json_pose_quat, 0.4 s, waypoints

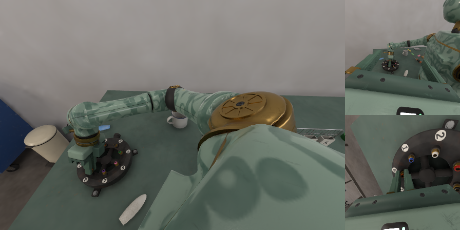R 459 -113 64, -1 38 -92, 36 -86 -36, 10. L 314 240 408, 10 -99 -7, -99 -10 -12, 110. Base. Head -61 44. Camera 105 -72 529, 35 -63 -69, -87 -48 0
{"right": {"position": [0.459, -0.113, 0.064], "rotation": [0.191, -0.965, -0.178, -0.031], "gripper": 0.010}, "left": {"position": [0.314, 0.240, 0.408], "rotation": [0.426, 0.514, -0.520, 0.533], "gripper": 0.110}, "base": [0.000, 0.000, 0.000], "head": [-1.065, 0.768]}

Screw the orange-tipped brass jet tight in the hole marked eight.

{"right": {"position": [0.458, -0.112, 0.062], "rotation": [0.183, -0.946, 0.262, 0.062], "gripper": 0.007}, "left": {"position": [0.314, 0.241, 0.408]}}
